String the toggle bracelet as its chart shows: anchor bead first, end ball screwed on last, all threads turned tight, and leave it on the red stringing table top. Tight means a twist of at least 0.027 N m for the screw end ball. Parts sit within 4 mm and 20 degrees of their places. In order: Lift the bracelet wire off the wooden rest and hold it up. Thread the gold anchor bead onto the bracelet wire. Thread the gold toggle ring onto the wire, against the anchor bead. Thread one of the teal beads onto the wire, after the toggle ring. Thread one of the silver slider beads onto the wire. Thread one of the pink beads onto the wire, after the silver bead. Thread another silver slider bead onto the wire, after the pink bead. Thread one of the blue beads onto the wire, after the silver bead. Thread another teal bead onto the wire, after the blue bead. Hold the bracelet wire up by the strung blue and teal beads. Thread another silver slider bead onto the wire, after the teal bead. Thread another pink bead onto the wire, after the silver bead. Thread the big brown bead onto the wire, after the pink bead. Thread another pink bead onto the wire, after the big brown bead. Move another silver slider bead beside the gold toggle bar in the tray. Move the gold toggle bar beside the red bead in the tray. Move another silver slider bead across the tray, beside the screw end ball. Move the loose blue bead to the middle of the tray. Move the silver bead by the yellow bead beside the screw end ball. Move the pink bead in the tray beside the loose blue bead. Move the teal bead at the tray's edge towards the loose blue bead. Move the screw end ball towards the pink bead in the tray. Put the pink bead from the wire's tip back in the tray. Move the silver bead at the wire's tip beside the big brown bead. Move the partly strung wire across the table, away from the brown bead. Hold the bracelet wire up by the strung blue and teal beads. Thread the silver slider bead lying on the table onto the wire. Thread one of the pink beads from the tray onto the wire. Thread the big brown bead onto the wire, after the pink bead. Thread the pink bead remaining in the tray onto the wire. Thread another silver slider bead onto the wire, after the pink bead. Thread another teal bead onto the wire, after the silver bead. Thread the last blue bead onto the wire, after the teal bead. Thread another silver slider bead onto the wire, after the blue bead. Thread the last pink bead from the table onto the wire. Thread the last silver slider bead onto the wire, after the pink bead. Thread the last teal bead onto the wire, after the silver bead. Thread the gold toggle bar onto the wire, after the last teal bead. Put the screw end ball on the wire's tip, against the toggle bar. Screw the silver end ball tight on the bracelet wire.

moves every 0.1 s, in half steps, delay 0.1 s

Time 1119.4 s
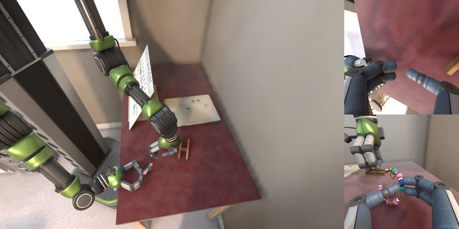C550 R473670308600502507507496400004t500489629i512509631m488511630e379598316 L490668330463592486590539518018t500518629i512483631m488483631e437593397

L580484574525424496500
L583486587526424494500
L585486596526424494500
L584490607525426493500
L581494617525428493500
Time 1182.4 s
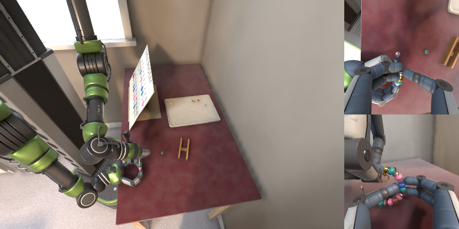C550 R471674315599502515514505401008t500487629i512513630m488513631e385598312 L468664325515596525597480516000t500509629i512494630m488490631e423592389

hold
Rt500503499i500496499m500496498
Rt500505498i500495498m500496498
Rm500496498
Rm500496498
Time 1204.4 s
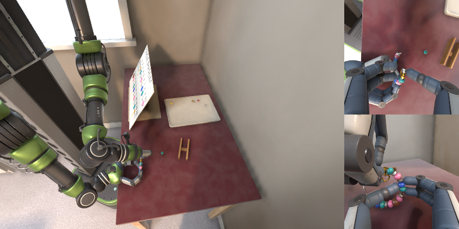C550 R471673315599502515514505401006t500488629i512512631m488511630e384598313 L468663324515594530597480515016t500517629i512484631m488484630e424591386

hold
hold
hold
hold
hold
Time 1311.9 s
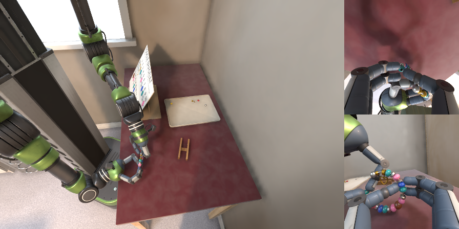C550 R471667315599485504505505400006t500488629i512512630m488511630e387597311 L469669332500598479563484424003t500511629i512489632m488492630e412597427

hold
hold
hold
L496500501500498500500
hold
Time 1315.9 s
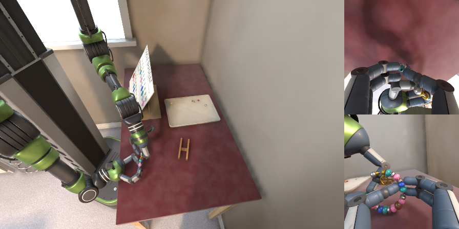C550 R471667315599485504505505400006t500488629i512511630m488511630e387597311 L468670331499598479564485424003t500511629i512489632m488492630e412598427

hold
hold
hold
hold
hold
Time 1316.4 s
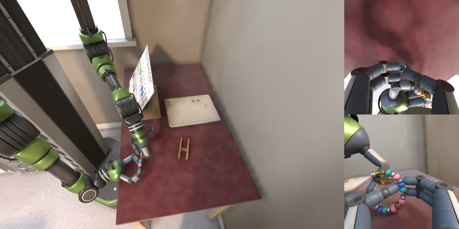C550 R471667315599485504505505400006t500488629i512511630m488511630e387597311 L468670331499598479564485424003t500511629i512489632m488492630e412598427

hold
hold
hold
hold
hold
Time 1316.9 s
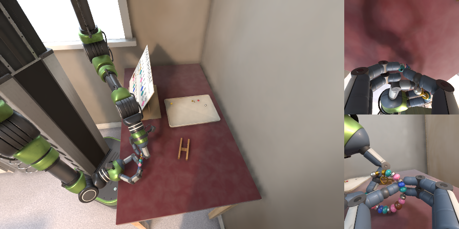C550 R471667315599485504505505400006t500488629i512511630m488511630e387597311 L468670331499598479564485424003t500511629i512489632m488492630e412598427

hold
hold
hold
hold
hold
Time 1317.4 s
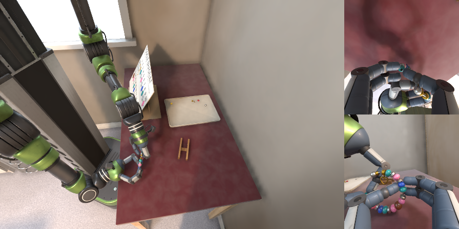C550 R471667315599485504505505400006t500488629i512511630m488511630e387597311 L468670331499598479564485424003t500511629i512489632m488492630e412598427

hold
hold
hold
hold
hold
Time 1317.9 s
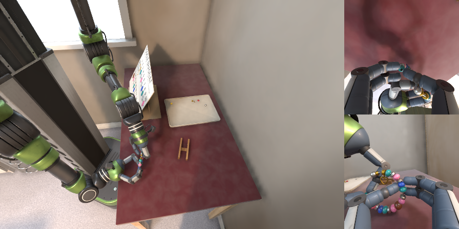C550 R471667315599485504505505400006t500488629i512511630m488511630e387597311 L468670331499598479564485424003t500511629i512489632m488492630e412598427

hold
hold
hold
hold
hold
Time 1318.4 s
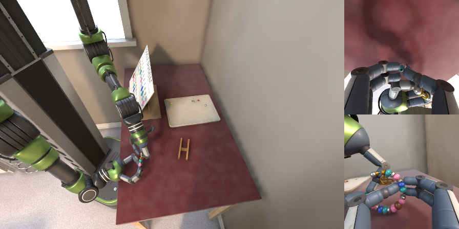C550 R471667315599485504505505400006t500488629i512511630m488511630e387597311 L468670331499598479564485424003t500511629i512489632m488492630e412598427

hold
hold
hold
hold
hold
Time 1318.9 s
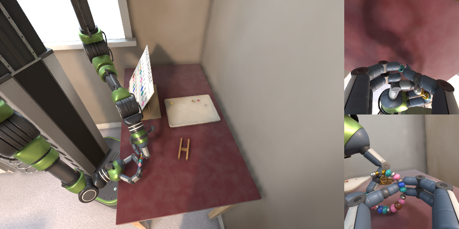C550 R471667315599485504505505400006t500488629i512511630m488511630e387597311 L468670331499598479564485424003t500511629i512489632m488492630e412598427

hold
hold
hold
hold
hold
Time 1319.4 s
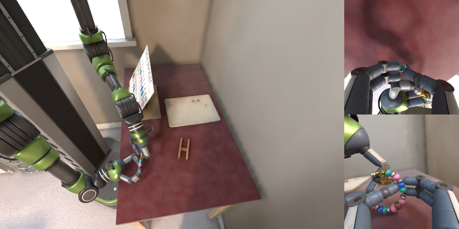C550 R471667315599485504505505400006t500488629i512511630m488511630e387597311 L468670331499598479564485424003t500511629i512489632m488492630e412598427

hold
hold
hold
hold
hold
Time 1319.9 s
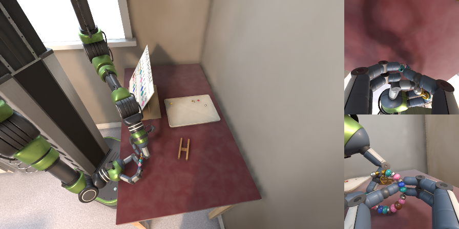C550 R471667315599485504505505400006t500488629i512511630m488511630e387597311 L468670331499598479564485424003t500511629i512489632m488492630e412598427

hold
hold
hold
hold
hold
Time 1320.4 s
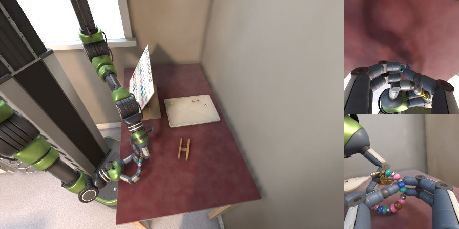C550 R471667315599485504505505400006t500488629i512511630m488511630e387597311 L468670331499598479564485424003t500511629i512489632m488492630e412598427

hold
hold
hold
hold
hold
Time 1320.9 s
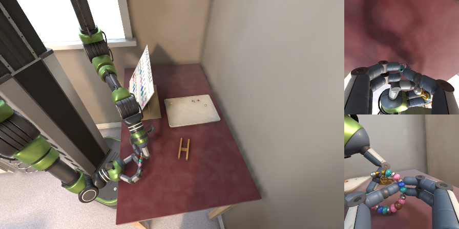C550 R471667315599485504505505400006t500488629i512511630m488511630e387597311 L468670331499598479564485424003t500511629i512489632m488492630e412598427

hold
hold
hold
hold
hold
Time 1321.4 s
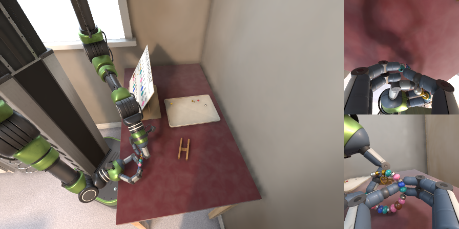C550 R471667315599485504505505400006t500488629i512511630m488511630e387597311 L468670331499598479564485424003t500511629i512489632m488492630e412598427

hold
L498502501
L497504500502500499500
L499506498
L497506497504500499500
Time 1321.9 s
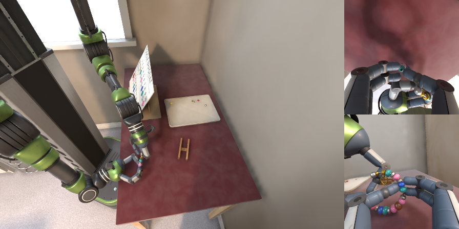C550 R471667315599485504505505400006t500488629i512511630m488511630e387597311 L468671331499598480564485424003t500511629i512489632m488492630e412598427

hold
hold
hold
L498500501
hold
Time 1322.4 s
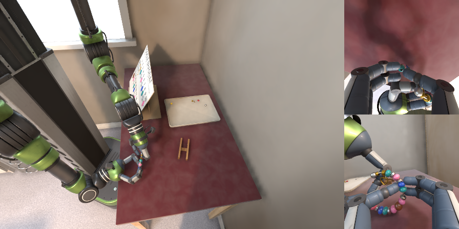C550 R471667315599485504505505400006t500488629i512511630m488510630e387597311 L468672331499598482564486424003t500511629i512489632m488492630e413598426

hold
hold
hold
hold
hold
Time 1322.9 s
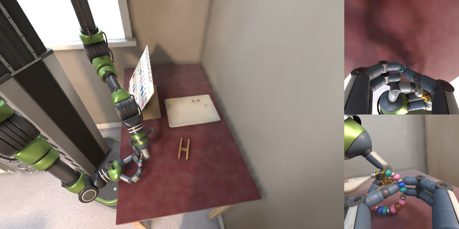C550 R471667315599485504505505400006t500488629i512511630m488510630e387597311 L468672331499598482564486424003t500511629i512489632m488492630e413598426

hold
hold
hold
hold
hold
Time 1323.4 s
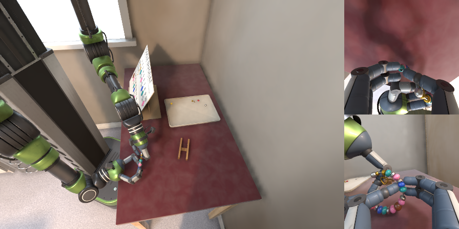C550 R471667315599485504505505400006t500488629i512511630m488510630e387597311 L468672331499598482564486424003t500511629i512489632m488492630e413598426

hold
hold
hold
hold
hold
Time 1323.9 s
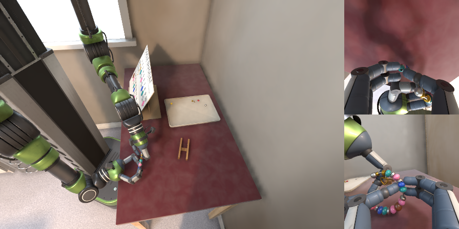C550 R471667315599485504505505400006t500488629i512511630m488510630e387597311 L468672331499598482564486424003t500511629i512489632m488492630e413598426

hold
hold
hold
hold
hold
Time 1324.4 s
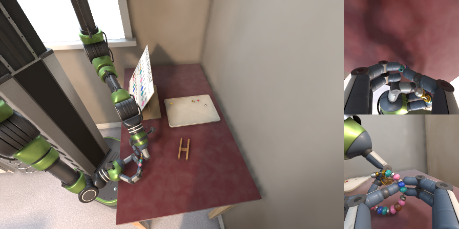C550 R471667315599485504505505400006t500488629i512511630m488510630e387597311 L468672331499598482564486424003t500511629i512489632m488492630e413598426

hold
hold
hold
hold
hold
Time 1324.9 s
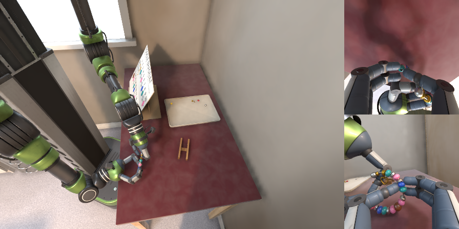C550 R471667315599485504505505400006t500488629i512511630m488510630e387597311 L468672331499598482564486424003t500511629i512489632m488492630e413598426

hold
hold
hold
hold
hold
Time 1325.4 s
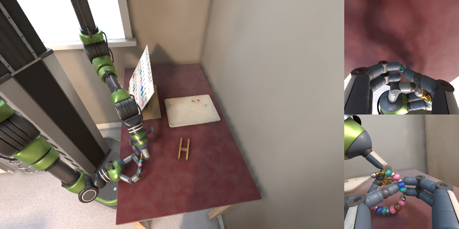C550 R471667315599485504505505400006t500488629i512511630m488510630e387597311 L468672331499598482564486424003t500511629i512489632m488492630e413598426

Rt500502500i500495497m500500501
hold
hold
hold
hold
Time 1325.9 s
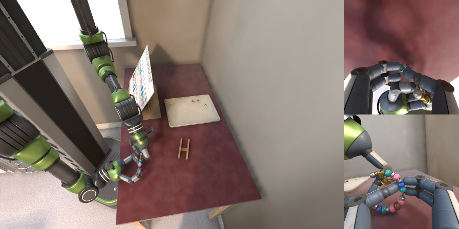C550 R471667315599485504505505400006t500488630i512511630m488511631e387597311 L468672331499598482564486424003t500511629i512489632m488492630e413598426

hold
R498500501
L498500501
R498502501500500503500 L498502501499498498500
R498502501499500506500 L498504501
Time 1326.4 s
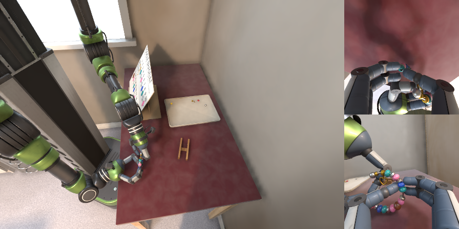C550 R471667315599485504505505400006t500488630i512511630m488511631e387597311 L468672331499598482564486424003t500511629i512489632m488492630e413598426

R497504500498500507500 L496506501499498496500
R496506501499500508500 L496506501499496496500
R496506501499502508500 L496506501501496494500
R498508501498502510500t500503498i500497498m500498498 L496506501501496494500
R498508501499502511500 L496508501501496494500
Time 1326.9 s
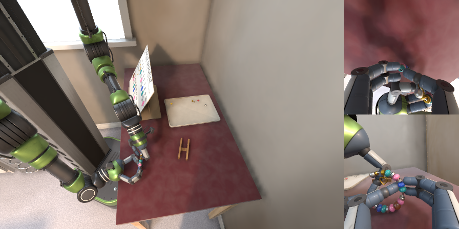C550 R471668315599490504505504400006t500488630i512511630m488511631e384598313 L468673331502598481565484426003t500511629i512489632m488492630e413598426

R498508501499500511500 L496508501498496494500
R498508501499500511500 L496508501498496494500
R496508501500500510500 L496508501499496496500
R498506501499500508500 L496506501
R498504501499500508500 L496506501500498497500
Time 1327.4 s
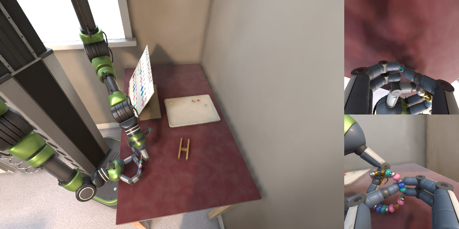C550 R471670315600497504504504400006t500488629i512511630m488510630e379598316 L467675331506598481566482427003t500511629i512489632m488492630e413598427

R498504501 L498504501500498497500
L498502501
hold
L498500501
hold
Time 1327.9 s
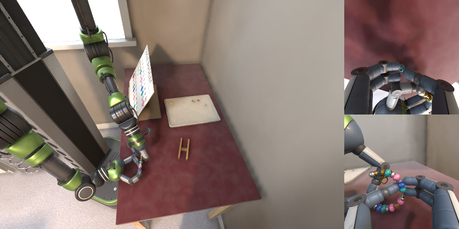C550 R471671315600500504504503400006t500488629i512511630m488510630e378598317 L467675331507598481567481428003t500511629i512489632m488492630e413598427

hold
hold
hold
hold
Rt500503498i500496499m500499500
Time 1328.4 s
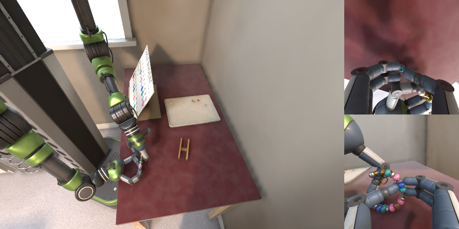C550 R471671315600500504504503400006t500488629i512511630m488510630e378598317 L467676331507598481567481428003t500511629i512489632m488492630e413598427

hold
hold
hold
hold
hold
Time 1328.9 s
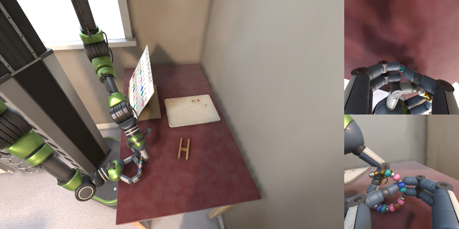C550 R471671315600500504504503400006t500488629i512511630m488510630e378598317 L467676331507598481567481428003t500511629i512489632m488492630e413598427

hold
hold
hold
hold
hold
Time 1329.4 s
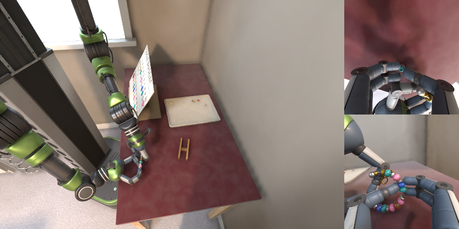C550 R471671315600500504504503400006t500488629i512512630m488510630e378598317 L467676331507598481567481428003t500511629i512489632m488492630e413598427

hold
hold
hold
hold
hold
